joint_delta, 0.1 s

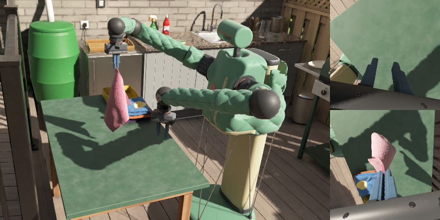R joints 116 39 -90 102 -68 101 -26, 723 -132 1261, 0 0 -100, 100 1 0, 3. L joints 123 51 -122 130 -78 74 -64, 588 202 1009, 0 0 -100, 71 -70 0, 30. Torso joints 624. Base. Camera 1232 1521 1856, -40 -81 -44, -91 41 7

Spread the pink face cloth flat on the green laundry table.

R500500500500500500501499 B500500500
